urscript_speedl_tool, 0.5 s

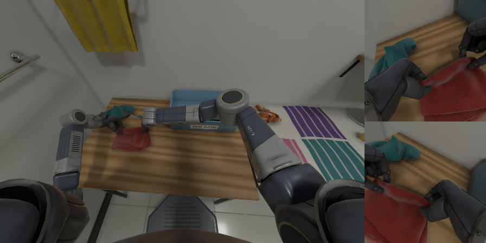R -215 579 387, -33 93 -18, -8 16 98, 0, tips 16 36 123, 17 58 124, 7 45 63, -10 43 56, -22 42 51. L -343 583 383, 34 93 -16, -3 -16 -99, 2, tips 15 -34 125, 16 -57 126, 7 -45 66, -10 -42 59, -21 -41 53. Base. Head 0 52. Camera 615, 0 79 61, 100 0 0

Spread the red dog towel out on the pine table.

speedl(in_tool([0.000, 0.002, -0.001, 0.00, 0.00, 0.00]), a=5) # right
rq_move(241) # right
set_thumb([-0.002, -0.028, 0.008]) # right
set_index([-0.005, 0.025, 0.009]) # right
set_middle([-0.001, -0.002, 0.016]) # right
set_ring([0.000, -0.005, 0.015]) # right
set_little([0.000, -0.003, 0.013]) # right
speedl(in_tool([0.001, -0.003, -0.001, 0.00, 0.00, 0.00]), a=5) # left
rq_move(241) # left
set_thumb([0.000, 0.020, 0.003]) # left
set_index([-0.003, -0.027, 0.005]) # left
set_middle([-0.002, 0.001, 0.010]) # left
set_ring([0.000, 0.003, 0.010]) # left
set_little([0.000, 0.003, 0.011]) # left
set_base([0.000, 0.000, 0.000])
set_head([0.00, 0.00])
